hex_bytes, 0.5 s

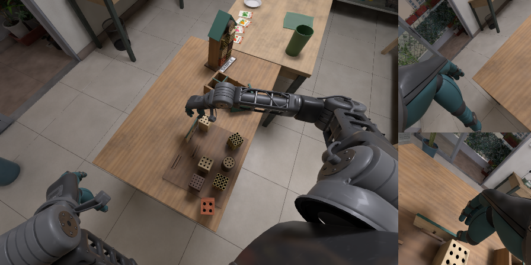R -17 662 393, -1 100 2, -89 -2 45, 20, tips 15 30 124, 24 64 125, 7 65 125, -10 40 66. L -290 476 43, 0 100 0, 71 0 -70, 96, tips 15 12 123, 21 -106 124, 4 -106 125, -13 -107 122. Base. Camera 794, 0 91 42, 100 0 0

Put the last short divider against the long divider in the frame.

AA982195681782F7ADCA4800800800800800800800800800800800800800800800800800800000800800800800800800800800800800800800800800800
